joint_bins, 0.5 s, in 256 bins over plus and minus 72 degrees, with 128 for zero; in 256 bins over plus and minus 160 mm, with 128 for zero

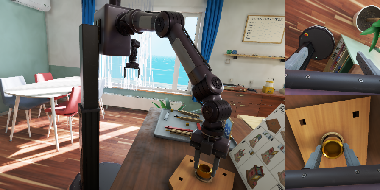R joints 49 84 -133 47 -8 38 -117, 133 -763 60, 0 0 -100, 43 -90 0, 47. L joints 89 69 -109 136 -76 -14 45, 301 237 217, 0 0 -100, 94 -35 0, 110. Torso joints 937. Base. Camera -296 -1068 422, 47 85 -25, 88 -47 7

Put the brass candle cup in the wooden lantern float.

126 127 128 127 130 128 130 73 128 128 128 128 128 128 128 255 128 128 128 128
